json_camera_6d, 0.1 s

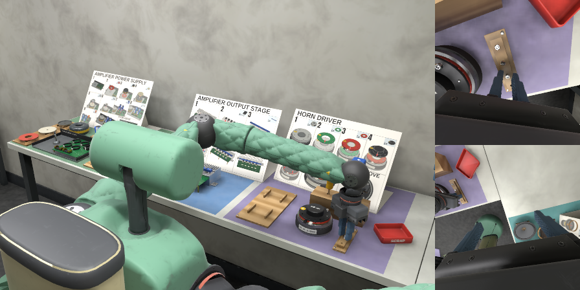R 593 89 1024, -1 92 40, 82 23 -52, 110. L 402 279 1338, 0 91 40, 46 36 -81, 19. Camera 828, 0 -92 -40
{"right": {"position": [0.593, 0.089, 1.024], "rotation": [0.571, -0.328, 0.753, 0.821, 0.234, -0.521], "gripper": 0.110}, "left": {"position": [0.402, 0.279, 1.338], "rotation": [0.886, -0.185, 0.426, 0.464, 0.359, -0.810], "gripper": 0.019}}

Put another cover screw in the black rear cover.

{"right": {"position": [0.593, 0.089, 1.024], "rotation": [0.570, -0.328, 0.753, 0.822, 0.234, -0.520], "gripper": 0.110}, "left": {"position": [0.401, 0.280, 1.338], "rotation": [0.886, -0.185, 0.426, 0.464, 0.360, -0.809], "gripper": 0.011}}
